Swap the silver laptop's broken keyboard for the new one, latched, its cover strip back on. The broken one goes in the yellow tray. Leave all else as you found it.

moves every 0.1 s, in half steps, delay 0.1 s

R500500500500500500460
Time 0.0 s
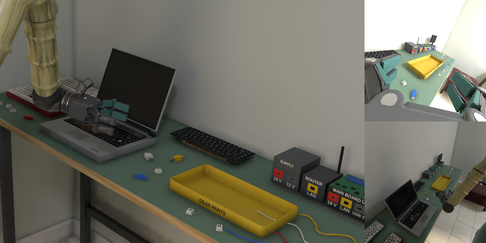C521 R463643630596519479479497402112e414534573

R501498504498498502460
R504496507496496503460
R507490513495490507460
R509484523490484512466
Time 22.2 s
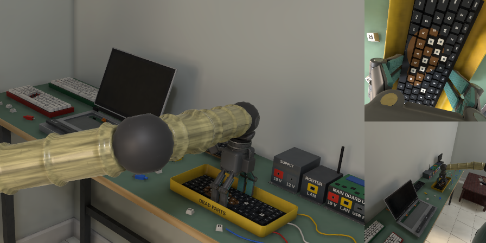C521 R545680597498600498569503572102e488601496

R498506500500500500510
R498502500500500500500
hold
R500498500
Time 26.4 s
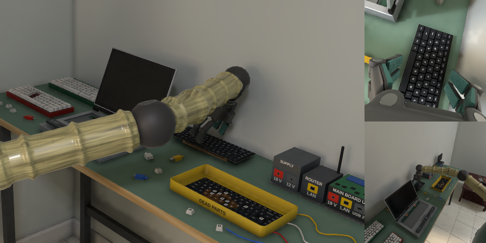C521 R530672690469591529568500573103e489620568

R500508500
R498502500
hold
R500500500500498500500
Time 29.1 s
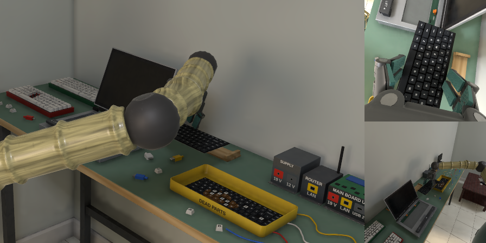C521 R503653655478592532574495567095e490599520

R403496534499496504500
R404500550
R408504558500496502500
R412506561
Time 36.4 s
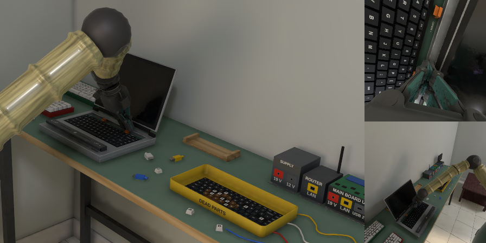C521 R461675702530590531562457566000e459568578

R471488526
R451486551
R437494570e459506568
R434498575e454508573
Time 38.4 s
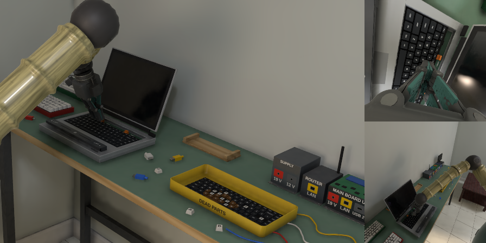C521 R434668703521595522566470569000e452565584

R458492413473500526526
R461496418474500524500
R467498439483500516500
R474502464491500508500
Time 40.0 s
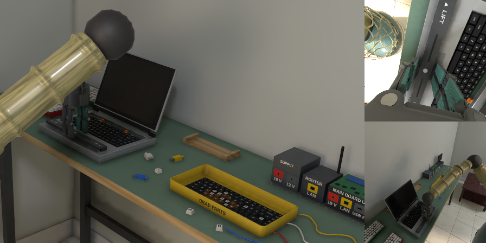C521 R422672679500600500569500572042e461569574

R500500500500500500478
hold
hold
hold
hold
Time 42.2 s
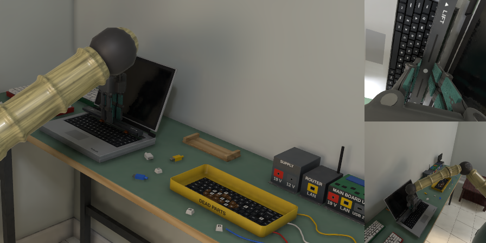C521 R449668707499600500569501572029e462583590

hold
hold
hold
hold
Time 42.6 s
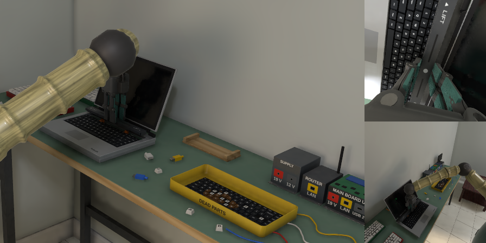C521 R450669709500600499569500572029e461585592

R500504502
R501508504
R501514504
R500516502
R500518500
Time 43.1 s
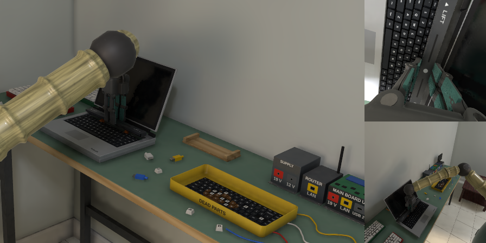C521 R450670709500600499569500572029e461586593

R500518500
R500524500500500498500
R498526502
R498526500
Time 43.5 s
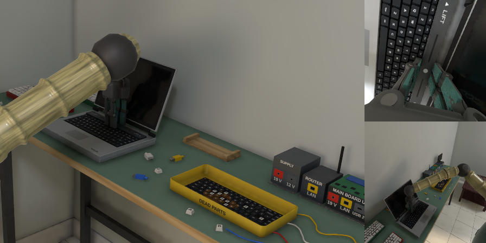C521 R450674709500600500569500572029e462587594

R498530500
hold
hold
R500518500
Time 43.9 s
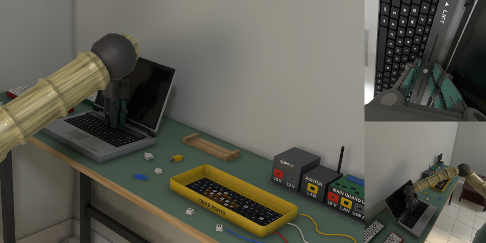C521 R450674709501600500569499572029e462587594

R500508500500500500510
R500506500500500500509
R500504500
hold
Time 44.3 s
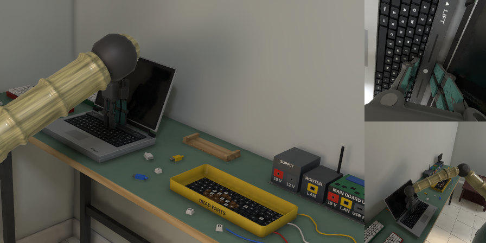C521 R450674709501600500569499573038e462587593

hold
hold
R500498500
R498490500
R495476495504500497500e494476489
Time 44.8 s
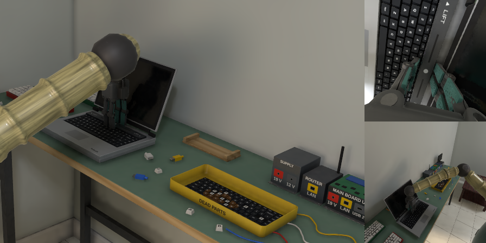C521 R450674709500600500569500573038e462587593

R487462488507500494522e491460477
R477450478512500489500e488442462
R469446470517500484500
R463440461521500481500
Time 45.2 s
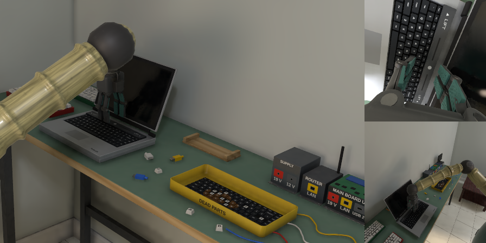C521 R447666706507600507569491572061e460579588

R456440454521500481540
R453440452519500482540
R451440451517498484540
R453442452516500487500
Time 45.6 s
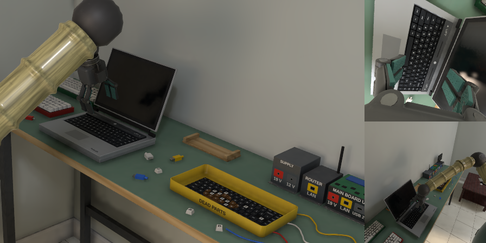C521 R437653696521595522566470569107e454561575

R458450456512500487500
R469464468508500490500e464456463
R480478482505500495500e475472477
R493490493
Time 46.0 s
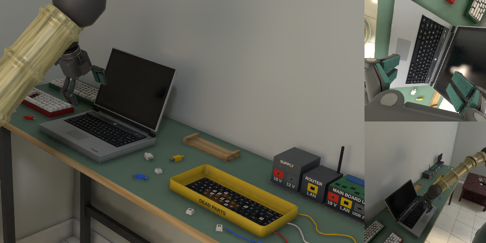C521 R429644687529591530562458566111e446549563

hold
hold
hold
hold
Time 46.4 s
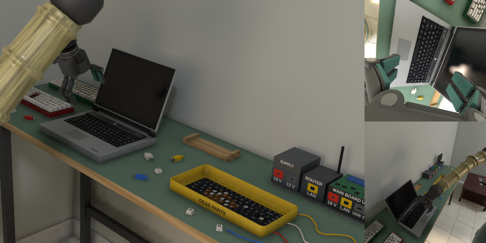C521 R429643687529591530562458566111e445547562

hold
hold
hold
hold
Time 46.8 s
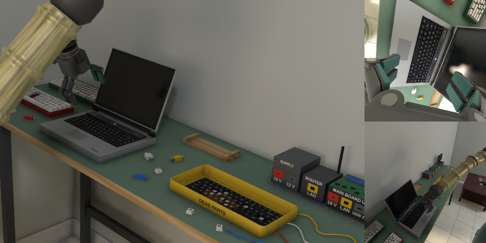C521 R429643687529591530562458566111e445547562

hold
hold
hold
hold
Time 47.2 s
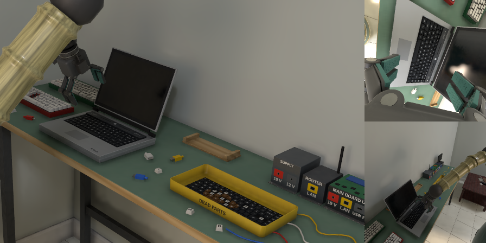C521 R429643687529591530562458566111e445547562

done
